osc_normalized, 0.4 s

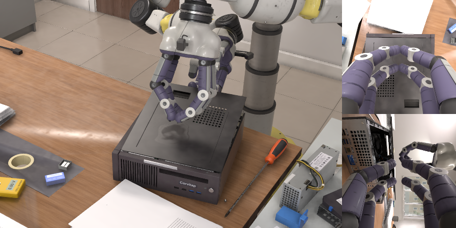R 786 193 166, 94 33 -6, 6 2 100, 14, tips 30 -20 234, 29 20 234, -29 20 234, -29 -20 234. L 997 266 186, 39 13 -91, 32 -95 0, 0, tips 30 14 231, 29 -8 232, -29 -11 231, -29 10 231. Camera 1924 924 930, -67 -50 -55, -61 79 2

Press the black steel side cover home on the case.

[0.027, 0.013, 0.120, -0.024, 0.095, 0.003, 0.86, 0.000, 0.000, 0.000, 0.000, 0.000, 0.000, 0.000, 0.000, 0.000, 0.000, 0.000, 0.000, 0.000, 0.000, 0.000, 0.000, 0.000, 0.000, 1.00, 0.000, -0.040, -0.014, 0.000, 0.062, -0.029, 0.000, 0.058, -0.027, 0.000, -0.064, -0.028]
